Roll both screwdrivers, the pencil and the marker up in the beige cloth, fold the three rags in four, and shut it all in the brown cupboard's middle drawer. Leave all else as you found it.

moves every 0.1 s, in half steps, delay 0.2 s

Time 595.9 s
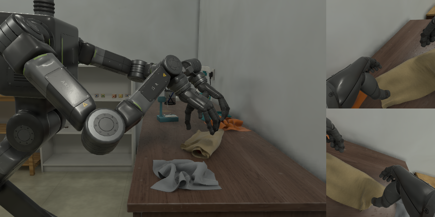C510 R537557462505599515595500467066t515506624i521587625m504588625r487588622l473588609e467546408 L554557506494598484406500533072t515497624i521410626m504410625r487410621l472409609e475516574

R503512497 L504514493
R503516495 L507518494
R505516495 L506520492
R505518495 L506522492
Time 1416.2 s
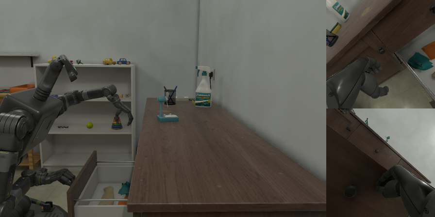C510 R395659562579562502562421502000t515542624i521552625m504549625r488551622l472553609e346647481 L442603662489599499401489498052t515486624i521419625m504419625r487419622l473417609e353568693

R510498497
R510498497
R510500499
R510500499t500503499
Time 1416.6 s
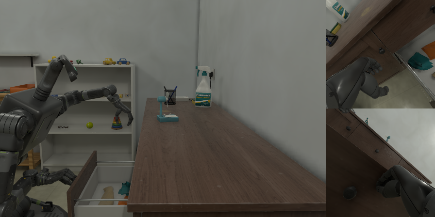C510 R397659562579562502562421502000t515542624i521552625m504549625r488551622l472553609e347648481 L442603662489599499401489498052t515486624i521419625m504419625r487419622l473417609e353568693

R498500499i500499500
hold
hold
hold
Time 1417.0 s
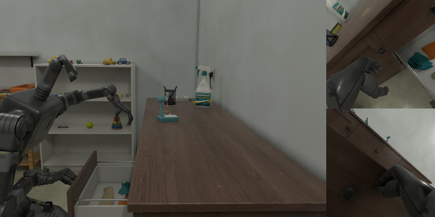C510 R397659562579562502562421502000t515541624i521551625m504549625r488551622l472553609e347648481 L442603662489599499401489497052t515486624i521419625m504419625r487419622l473417609e353568693

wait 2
R502498499
R506498500
R515498500
R523498500
R533500499
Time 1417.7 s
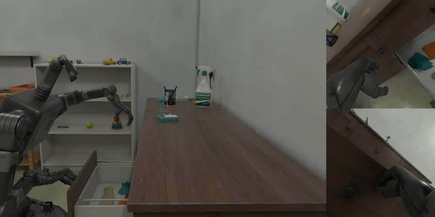C510 R398659562579562502562421502000t515540624i521550625m504547624r488551622l472553609e347648481 L442603662489599499401489498052t515486624i521419625m504419625r487419622l473417609e353568693

R541502499m500503501
R544502500
R544502500
R544500500i500502500
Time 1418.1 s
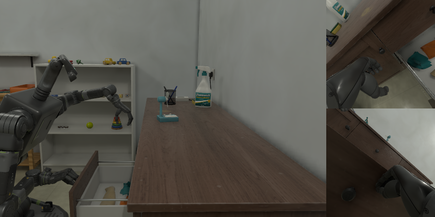C510 R402659562579562502562421502000t514540624i521549625m504546623r488551622l472553609e349648481 L442603662489599499401489497052t515486624i521419625m504419625r487419622l473417609e353568693

R542500501t500504498
R542500501
R542500501
R544500500e531502499
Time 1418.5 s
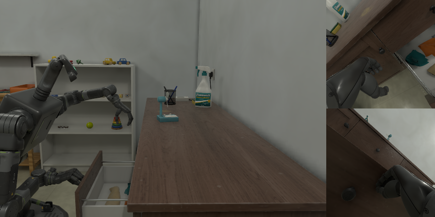C510 R408659562579562502562421501000t514540624i521549624m504546623r488551622l472553609e352648481 L442603662489599499401489498052t515486624i521419625m504419625r487419622l473417609e353568693

R541500499
R541500499
R541500499
R544500500
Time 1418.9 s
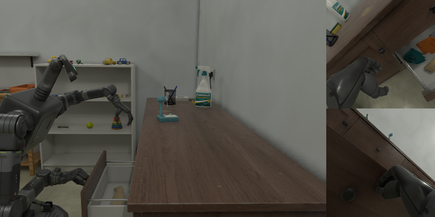C510 R415659563579562502562421501000t514539624i521549624m504545623r488551622l472553609e356648481 L442603662489599499401489498052t515486624i521419625m504419625r487419622l473417609e353568693

R544500500
R544500500
R541500499
R541500499m500504502
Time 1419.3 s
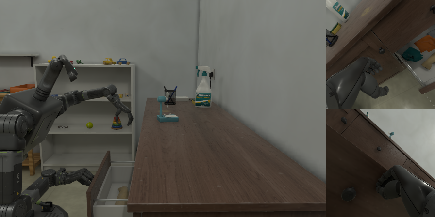C510 R422659563579562502562421501000t514539624i521549624m504545623r488551622l472553609e359649482 L442603662489599499401489498052t515486624i521419625m504419625r487419622l473417609e353568693

R541500499i501502501
R541500499
R542500501t500504499e530498502
R542500501
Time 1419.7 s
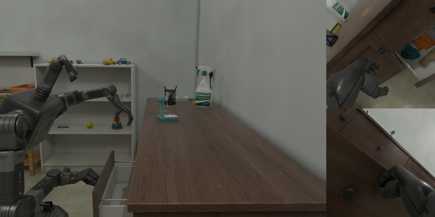C510 R428659563579562502562421501000t514539624i521549624m504545623r488551622l472553609e362648482 L442603662489599499401489498052t515486624i521419625m504419625r487419622l473417609e353568693

R542500501
R542500501
R542500501i500503501
R542500501
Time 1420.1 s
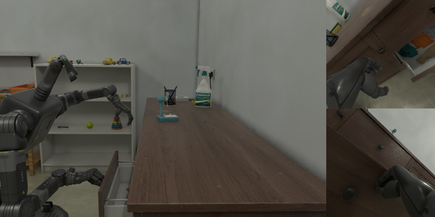C510 R434659563579562502562421501000t514539624i522549624m504545623r488551622l472553609e367648483 L442603662489599499401489498052t515486624i521419625m504419625r487419622l473417609e353568693

R542500501
R542500501
R542500501
R542500501
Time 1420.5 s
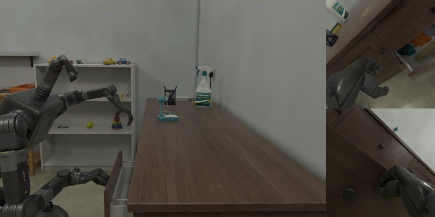C510 R440659563579562502562421501000t514539624i521549624m504545623r488551622l472553609e370648484 L442603662489599499401489498052t515486624i521419625m504419625r487419622l473417609e353568693

R541500499e530494502
R542500501
R542500501t500503498m499505502
R542500501
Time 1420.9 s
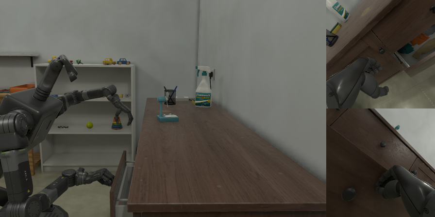C510 R446659563579562502562421501000t515539624i521549624m504545623r488551622l472553609e374647485 L442603662489599499401489498052t515486624i521419625m504419625r487419622l473417609e353568693

R541500499
R541498499
R543500498t500504499
R543500498
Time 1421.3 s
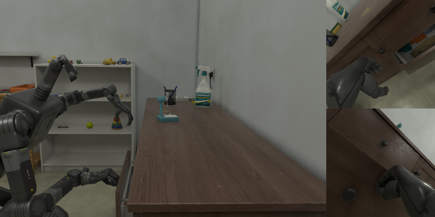C510 R453659564579562502562421502000t514539623i521549624m504545622r488551622l472553609e377647486 L442603662489599499401489497052t515486624i521419625m504419625r487419622l473417609e353568693

R541500499
R541498499
R541498499
R541500499e530492504
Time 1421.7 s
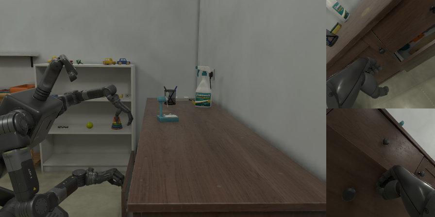C510 R458659564579562502561421502000t514539623i521549624m504545622r488551622l472553609e380646487 L442603662489599499401489498052t515486624i521419625m504419625r487419622l473417609e353568693

R543500498
R541498499
R541498499
R537498498
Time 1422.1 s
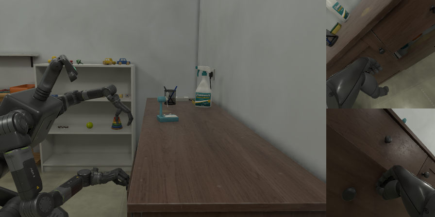C510 R465659564579562502562421502000t514539623i521549624m504545622r488551622l472553609e384645488 L442603662489599499401489498052t515486624i521419625m504419625r487419622l473417609e353568693

R535500498
R529500498
R522500498
hold
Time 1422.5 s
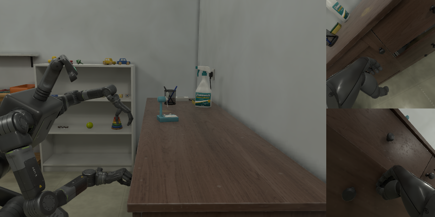C510 R470659564579562502561421502000t514539623i521549624m504545622r488551622l472553609e387644489 L442603662489599499401489498052t515486624i521419625m504419625r487419622l473417609e353568693

hold
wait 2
R512498497
R516498498t500503499
R518500497
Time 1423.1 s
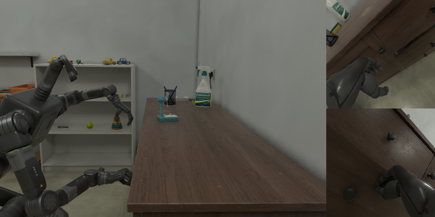C510 R471659564579562502561421502000t514539623i521549624m504545622r488551622l472553609e387644489 L442603662489599499401489498052t515486624i521419625m504419625r487419622l473417609e353568693

R520500498
R520498496
R520498496
R518498497
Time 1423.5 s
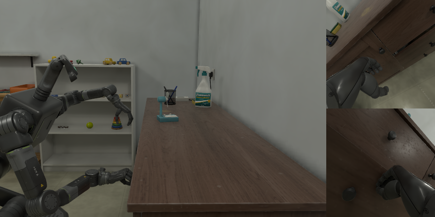C510 R473659564579562502562421502000t514539623i521549624m504545622r488551622l472553609e388644490 L442603662489599499401489498052t515486624i521419625m504419625r487419622l473417609e353568693

R520498496
R520498498m500505503
R520498498
R518498497
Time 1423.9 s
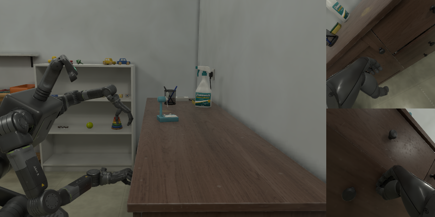C510 R475659564579562502562421502000t514539623i521549624m504545622r488551622l472553609e389643490 L442603662489599499401489498052t515486624i521419625m504419625r487419622l473417609e353568693

R516498499
R518498499
R518498499
R518498499
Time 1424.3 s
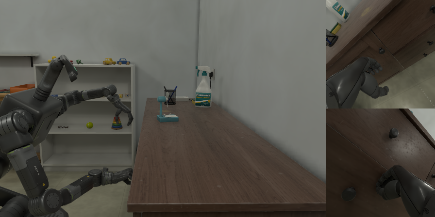C510 R477659564579562502562421501000t515539623i521549624m504545623r488551622l472553609e390643491 L442603662489599499401489498052t515486624i521419625m504419625r487419622l473417609e353568693

R516498499
R516498499
R516498499
R516498499
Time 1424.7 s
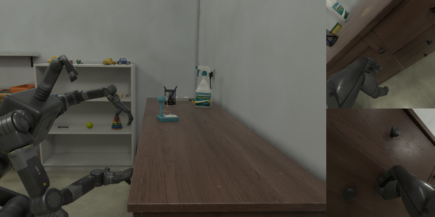C510 R479659564579562502562421501000t515539623i521549624m504545623r488551622l472553609e391643491 L442603662489599499401489498052t515486624i521419625m504419625r487419622l473417609e353568693

R516498498
R516498499
R518500499e517492501
R499498498e501500502
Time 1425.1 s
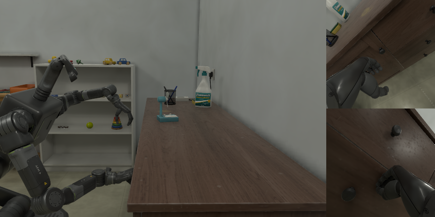C510 R481659564579562502562421501000t515538623i521548623m504544622r488550621l472553609e392642492 L442603662489599499401489498052t515486624i521419625m504419625r487419622l473417609e353568693

R499500498
hold
Rm499504502
hold
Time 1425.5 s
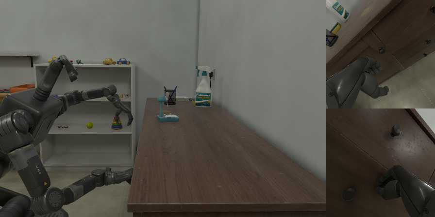C510 R480659564579562502562421501000t515539623i521549624m504546623r488550622l472553609e391643492 L443603662489599499401489498052t515486624i521419625m504419625r487419622l473417609e353568693

hold
R501498498
R495498497t500504499m500504502
R486498496
R478496496i500501500
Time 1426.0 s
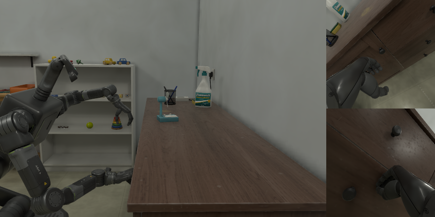C510 R480659565579562502562421502000t515539623i521550624m504547624r488550622l472553609e391643492 L443603662489599499401489497052t515486624i521419625m504419625r487419622l473417609e353568693

R474498497i500499500
R473498499
R475498499
R483496499
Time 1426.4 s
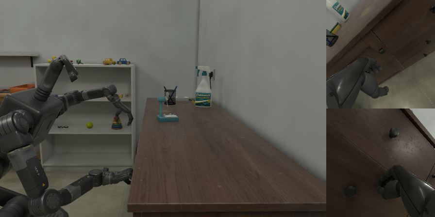C510 R475659564579562502562421502000t515541623i522552625m504550625r488550622l472553609e389644490 L442603662489599499401489498052t515486624i521419625m504419625r487419622l473417609e353568693

Rt500503500
Ri500498500
Rt501503500
Ri499498499
